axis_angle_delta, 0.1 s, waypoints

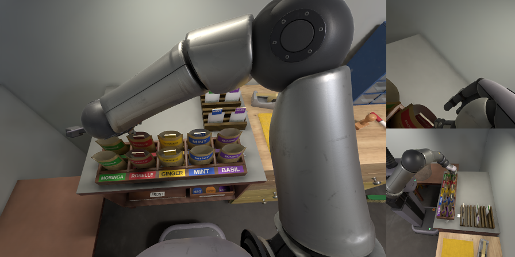R 412 145 168, 1 3 -100, 99 -11 1, 8, tips 12 25 104, 13 54 105, 6 36 62, -8 34 55. Base. Head -4 57. Camera 121 -5 593, 54 -4 -84, -7 -100 0

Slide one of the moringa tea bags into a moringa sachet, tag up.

position: 0.4 0.6 0.5; gripper: 0.8; thumb: 0.0 0.0 0.0; index: 0.0 0.0 0.0; middle: 0.0 0.0 0.0; ring: 0.0 0.0 0.0
base: 0.0 0.0 0.0
head: 0.7 -0.2
